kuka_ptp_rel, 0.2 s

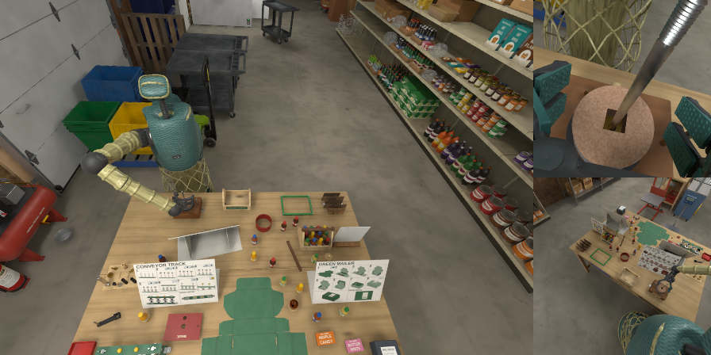R joints 120 16 36 111 -8 -65 47, 481 3 142, -77 22 -59, 27 96 0, 105. Torso joints 704. Base. Camera 1571 180 1518, -61 25 -75, 31 95 6

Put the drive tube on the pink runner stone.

PTP_REL {A1 2.06, A2 1.54, A3 -0.10, A4 0.07, A5 -0.51, A6 -1.68, A7 0.20}
